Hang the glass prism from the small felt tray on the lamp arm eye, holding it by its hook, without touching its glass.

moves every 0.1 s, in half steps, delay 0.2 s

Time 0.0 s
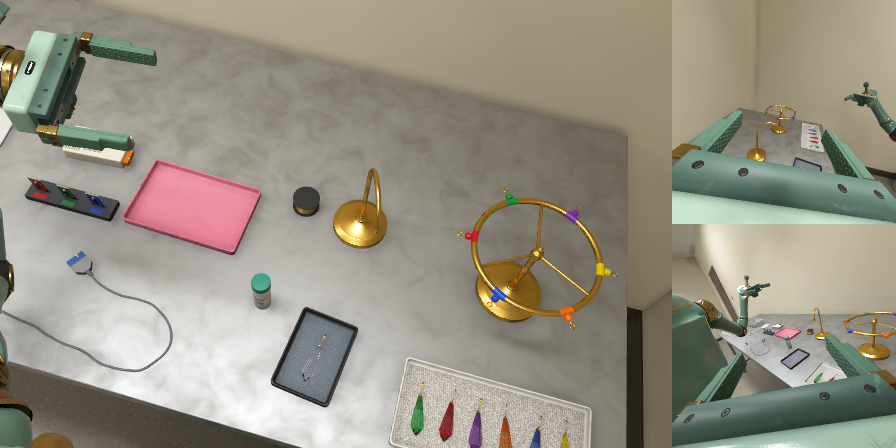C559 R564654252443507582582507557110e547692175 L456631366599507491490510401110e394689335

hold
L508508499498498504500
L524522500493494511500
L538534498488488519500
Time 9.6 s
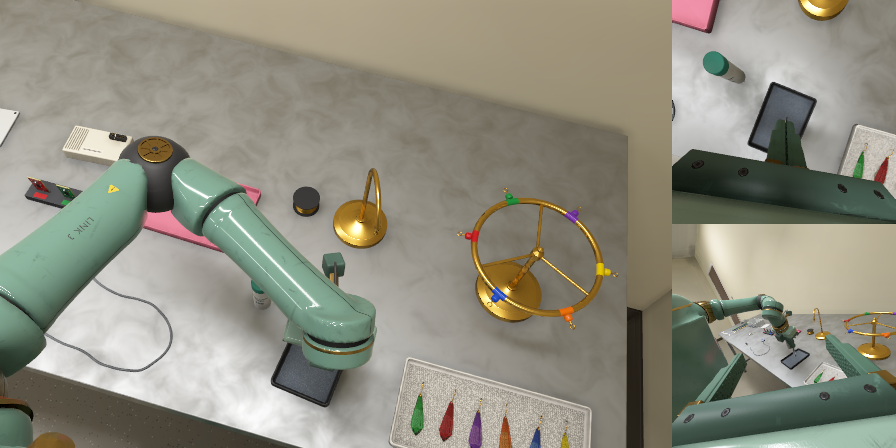C559 R564654252443507582582507557110e547692175 L511706325496594533597511481000e459648354

L509482509535492496500e552448467
L513484513535492496500e552452459
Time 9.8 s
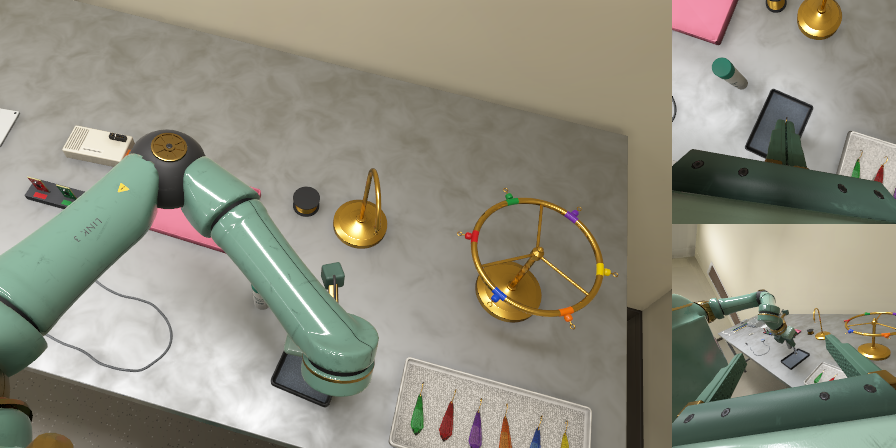C559 R564654252443507582582507557110e547692175 L512704325496589545598511485000e465643351

L514486516535492496500e551456455
L518488518533490495500e549462453
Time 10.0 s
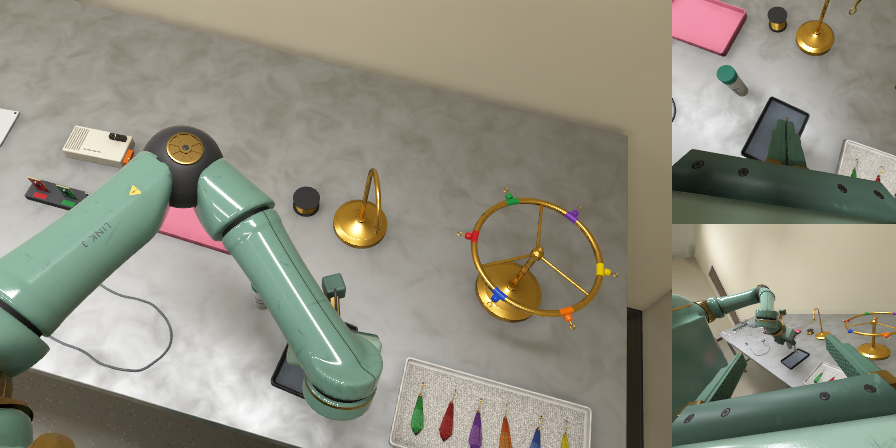C559 R564654252443507582582507557110e547692175 L513702326496583556599511490000e470637348

L520490522533490495500e545470452
L523492529535492496500e546476446
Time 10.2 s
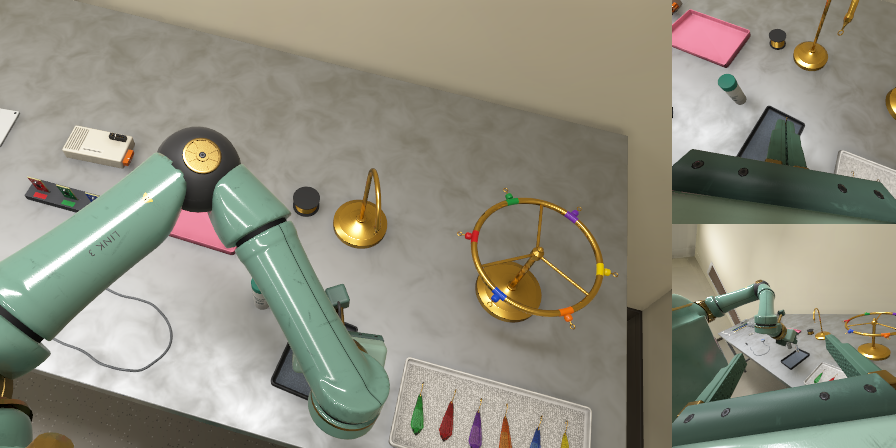C559 R564654252443507582582507557110e547692175 L515701328496575566599511494000e476632343

L527494533535492496500e542482446
L530496539535492496500e540492446
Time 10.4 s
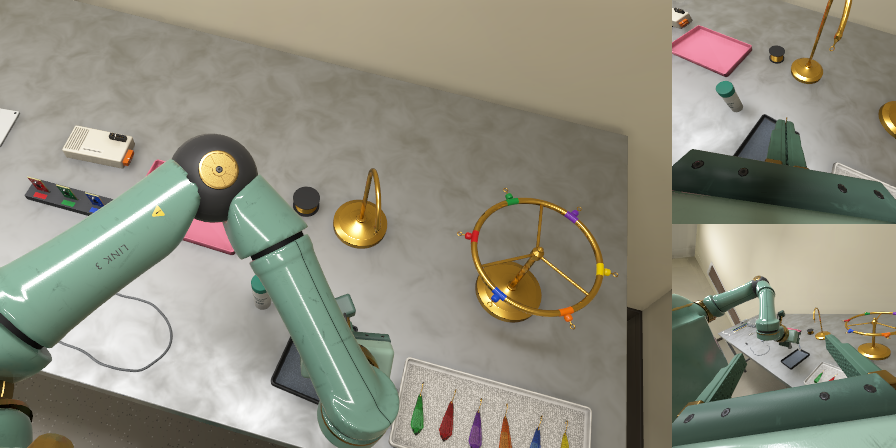C559 R564654252443507582582507557110e547692175 L517700330494566575600510500000e481629338

L534496542533492495500e538500446
L534500544531494495500e536506445
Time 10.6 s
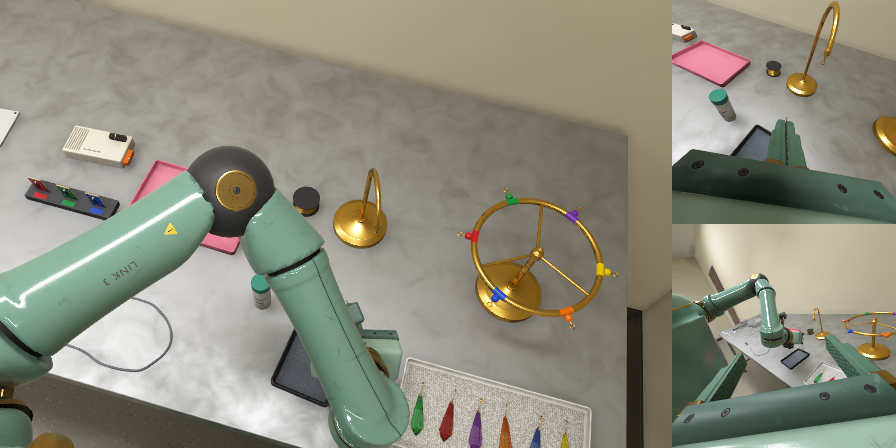C559 R564654252443507582582507557110e547692175 L520700334492556583600508504000e485627332

L534500544529494495500e529516453
L530500539524494497500
